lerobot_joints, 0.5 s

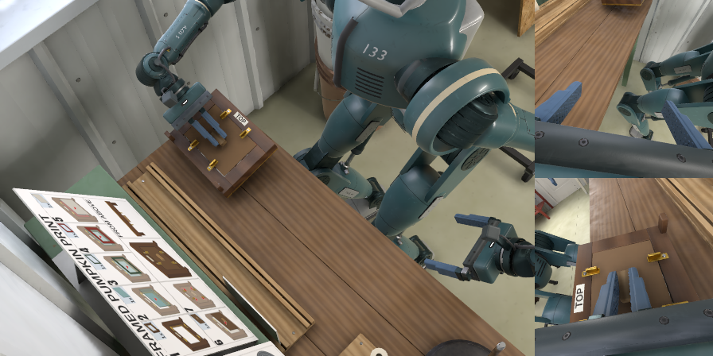R joints 37 48 -45 96 -66 81 -64, 393 -134 74, -29 80 -53, 95 19 -24, 15. L joints -52 12 69 130 -67 105 -87, 124 343 106, 38 -74 -56, -91 -41 -7, 110. Torso joints 329. Base. Camera 574 649 1307, -16 -45 -88, -87 49 -9
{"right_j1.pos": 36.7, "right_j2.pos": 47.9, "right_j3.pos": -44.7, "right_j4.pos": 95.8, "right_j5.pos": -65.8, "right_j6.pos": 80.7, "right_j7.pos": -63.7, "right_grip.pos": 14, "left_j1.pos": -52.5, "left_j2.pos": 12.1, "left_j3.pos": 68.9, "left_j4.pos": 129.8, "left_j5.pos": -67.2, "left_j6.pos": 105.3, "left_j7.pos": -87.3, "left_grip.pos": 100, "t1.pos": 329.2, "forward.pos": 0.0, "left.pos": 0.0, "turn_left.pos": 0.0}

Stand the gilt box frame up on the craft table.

{"right_j1.pos": 41.7, "right_j2.pos": 45.1, "right_j3.pos": -47.1, "right_j4.pos": 89.7, "right_j5.pos": -59.2, "right_j6.pos": 87.3, "right_j7.pos": -46.3, "right_grip.pos": 0, "left_j1.pos": -52.5, "left_j2.pos": 12.0, "left_j3.pos": 68.9, "left_j4.pos": 129.8, "left_j5.pos": -67.3, "left_j6.pos": 105.3, "left_j7.pos": -87.4, "left_grip.pos": 100, "t1.pos": 329.5, "forward.pos": 0.0, "left.pos": 0.0, "turn_left.pos": 0.0}
